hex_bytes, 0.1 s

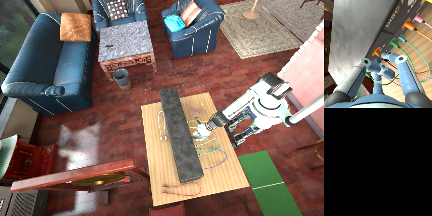R 135 1021 356, -57 81 -12, 80 58 16, 24, tips 0 28 102, 7 14 147, -14 8 147. Base. Camera 1254, -8 86 51, 100 9 0

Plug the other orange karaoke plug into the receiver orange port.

7FF80C7EE800800800D2980080080080080080080E808803800800800
